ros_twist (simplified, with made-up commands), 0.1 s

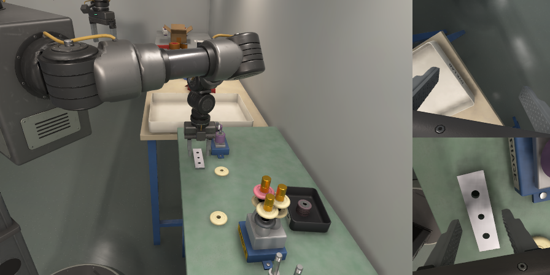R 509 -229 33, 0 0 -100, 68 -74 0, 56. L 550 313 337, 0 0 -100, 0 100 0, 110. Base. Camera -200 -732 619, 71 48 -51, 58 -81 6

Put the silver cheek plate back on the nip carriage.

right_twist: {linear: {x: -0.002, y: 0.002, z: -0.029}, angular: {x: 0.00, y: 0.00, z: 0.00}}
right_gripper: {position: 0.056}
left_twist: {linear: {x: 0.000, y: 0.000, z: 0.000}, angular: {x: 0.00, y: 0.00, z: 0.00}}
left_gripper: {position: 0.110}
cmd_vel: {linear: {x: 0.000, y: 0.000}, angular: {z: 0.00}}
